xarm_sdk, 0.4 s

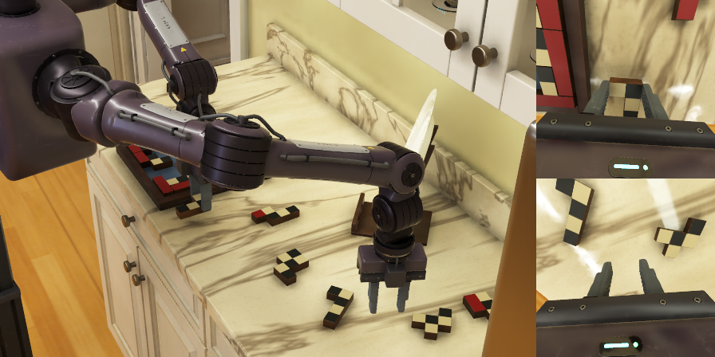R 441 -583 78, 0 0 -100, 86 -51 0, 39. L 358 -81 51, 0 -1 -100, -12 -99 1, 46. Base. Camera -377 -1386 1096, 48 68 -55, 82 -57 0
right.set_servo_cartesian([440.6, -583.0, 78.2, 180.0, -0.2, 59.1])
right.set_gripper_position(299)
left.set_servo_cartesian([357.7, -81.0, 51.2, 179.6, -0.1, -6.6])
left.set_gripper_position(356)
base.move(0.0, 0.0, 0.0)

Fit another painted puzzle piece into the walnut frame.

right.set_servo_cartesian([440.2, -582.9, 78.4, 180.0, -0.1, 59.1])
left.set_servo_cartesian([405.3, -19.2, 78.9, 179.9, 0.1, 16.4])
left.set_gripper_position(272)
base.move(0.0, -0.1, 0.0)
